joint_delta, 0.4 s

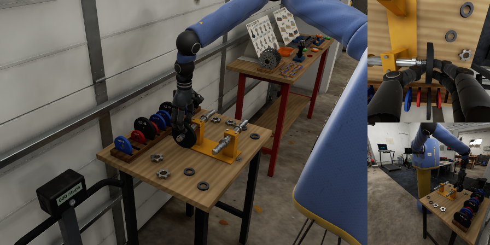R joints 109 16 -119 104 -64 12 76, 724 -7 150, 0 0 -100, -18 98 0, 9, tips 0 -16 176, 15 16 178, -15 16 178. Torso joints 737. Base. Camera -73 807 831, 61 -62 -50, -71 -70 1

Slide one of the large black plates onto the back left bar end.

R507521489505501501482491t500505499i500496499m500496499 B500500500
